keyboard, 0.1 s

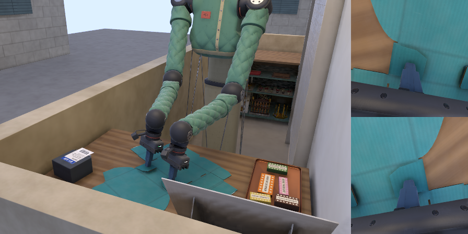R -108 686 1088, -16 98 -13, -66 0 76, 0. L -3 685 967, -16 98 -14, -65 0 76, 0. Base. Camera 709, 1 39 92, 100 -2 0

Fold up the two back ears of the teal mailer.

R> a2 r19 w5 L> d5 r18 s3
